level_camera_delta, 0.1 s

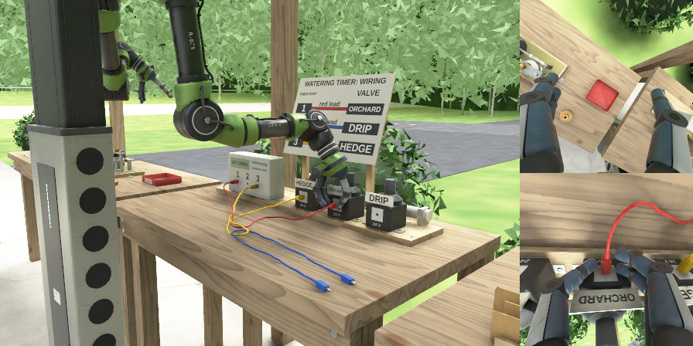R 211 301 1200, 5 98 19, -77 -9 64, 25, tips 0 -22 146, 12 20 147, -12 20 147. L -475 -13 1947, 26 88 39, 93 -12 -35, 126, tips 0 75 145, 12 -74 147, -12 -74 147. Base. Camera 373, 0 17 98, 100 1 0

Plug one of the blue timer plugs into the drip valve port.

R493490489500501499502t500499500i500501500m500502500 L500500500 B500500500
